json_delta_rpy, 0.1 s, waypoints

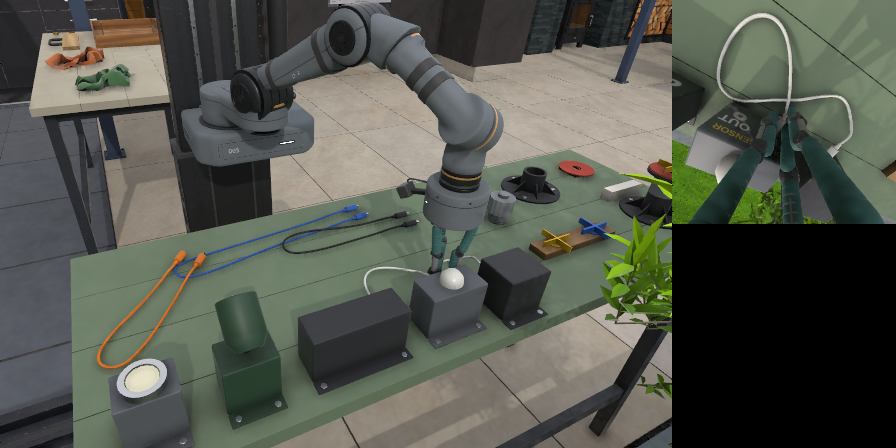R 640 220 855, 1 0 -100, -96 27 0, 17. Base. Camera 1127 -250 1391, -74 38 -55, 44 90 4

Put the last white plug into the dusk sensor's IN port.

{"arm": {"position": {"x": 10.1, "y": -0.7, "z": 0.1}, "rotation": {"roll": -0.1, "pitch": 0.0, "yaw": -0.1}, "grip": 0.00}, "base": {"forward": 0.0, "left": -0.4, "turn_left": 0.0}}
